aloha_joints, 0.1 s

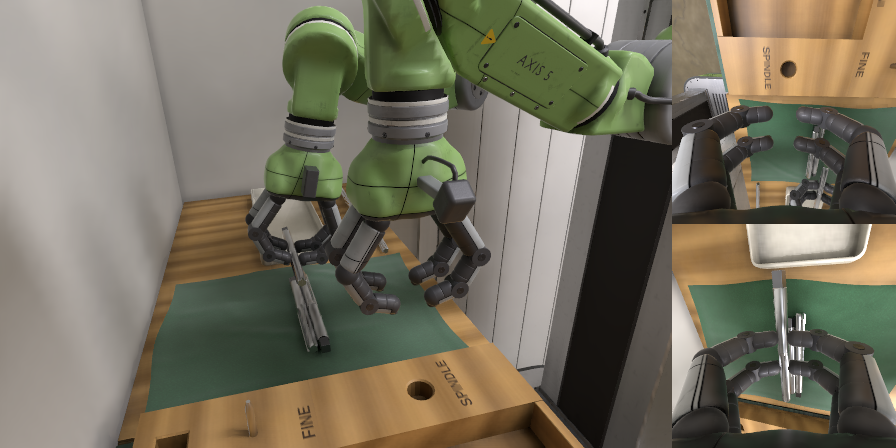R joints -35 20 39 48 132 120 -7, 561 107 50, 21 0 -98, -98 0 -21, 7, tips 18 -12 130, 18 11 130, -18 11 130, -18 -11 130. L joints 13 -17 79 53 115 155 -79, 478 292 92, 0 -1 -100, 100 0 0, 22, tips 18 19 131, 18 -19 130, -18 -19 130, -18 19 130. Torso joints 689. Base. Camera 599 606 314, -18 -90 -40, -98 21 -5
[0.233, -0.303, 1.387, 0.926, 2.000, 2.697, -1.374, 0.18, 0.018, 0.019, 0.131, 0.018, -0.019, 0.130, -0.018, -0.019, 0.130, -0.018, 0.019, 0.130, -0.619, 0.347, 0.688, 0.835, 2.307, 2.087, -0.115, 0.05, 0.018, -0.012, 0.130, 0.018, 0.011, 0.130, -0.018, 0.011, 0.130, -0.018, -0.011, 0.130, 0.689, 0.000, 0.000, 0.000]

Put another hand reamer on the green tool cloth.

[0.233, -0.303, 1.387, 0.927, 2.000, 2.697, -1.373, 0.18, 0.018, 0.019, 0.131, 0.018, -0.020, 0.131, -0.018, -0.020, 0.131, -0.018, 0.020, 0.131, -0.710, 0.369, 0.644, 0.841, 2.296, 2.039, -0.005, 0.00, 0.018, -0.009, 0.127, 0.018, 0.003, 0.126, -0.018, 0.004, 0.126, -0.018, -0.005, 0.126, 0.689, 0.000, 0.000, 0.000]
